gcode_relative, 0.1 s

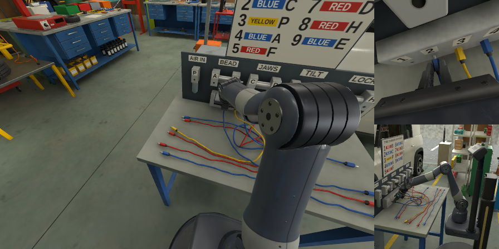R 636 156 55, 58 -2 -82, -3 -100 1, 16. Base. Camera 17 177 531, 66 20 -73, 29 -96 0

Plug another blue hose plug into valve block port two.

G91 G1 X4.0 Y-0.1 Z0.1 A0.0 B0.0 C0.0 S0.0
